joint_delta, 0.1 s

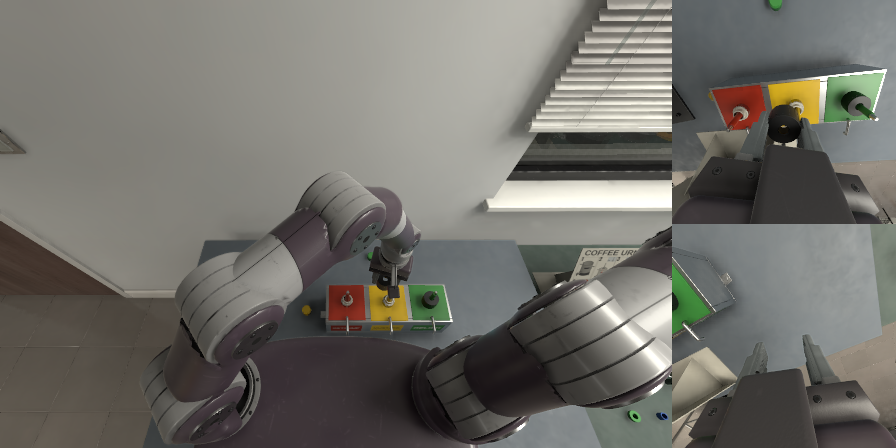R joints 65 19 49 107 2 5 -51, 178 -439 983, 1 -1 -100, -28 -96 0, 52. L joints -49 38 31 80 -1 31 33, 340 -133 1007, 0 1 -100, -29 -96 -1, 42. Torso joints 871. Base. Head 0 55. Camera 14 -3 1736, 57 0 -82, 0 -100 0

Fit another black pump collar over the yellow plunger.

R500500500500500500499500 L490501499499500501510496 B500500500 E501500
